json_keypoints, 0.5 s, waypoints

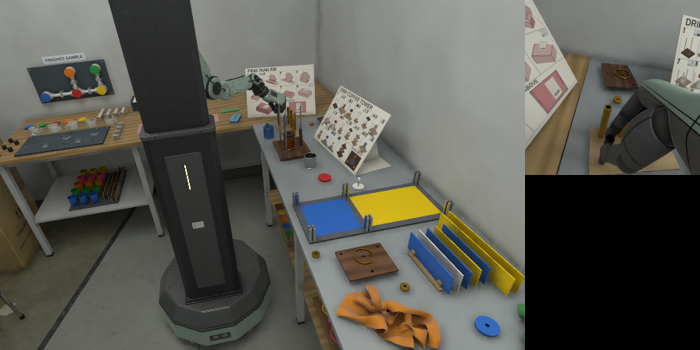R 528 -497 103, 36 -11 -93, -29 -96 -1, 1, tips 19 40 148, 22 67 150, 8 52 81, -13 49 72. Base. Camera -1309 -132 885, 83 -11 -54, -17 -98 -7
{"arm": {"points": [484.1, -484.0, 213.9, 530.7, -487.0, 102.8, 524.7, -506.6, 102.7], "thumb": [18.8, 39.9, 148.3], "index": [21.7, 67.1, 150.4], "middle": [8.3, 51.9, 81.3], "ring": [-13.3, 48.8, 72.1]}, "base": [0.0, 0.0, 0.000]}

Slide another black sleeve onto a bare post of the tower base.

{"arm": {"points": [453.3, -456.9, 284.9, 495.7, -472.2, 173.2, 488.4, -491.3, 174.9], "thumb": [20.5, 54.5, 143.6], "index": [24.0, 52.4, 145.2], "middle": [8.3, 53.1, 76.4], "ring": [-13.4, 50.6, 67.6]}, "base": [0.0, 0.0, -0.001]}
